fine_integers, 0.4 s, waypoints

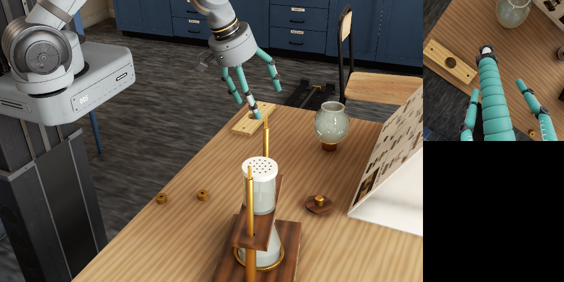R 436 275 134, 26 25 -93, 96 -17 23, 106. Camera 835 -647 638, -43 74 -52, 88 48 -6
43566,27530,13430,-23233,-20141,-5736,10636

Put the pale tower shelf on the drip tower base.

38503,40722,4759,-22341,-22189,-99,10636
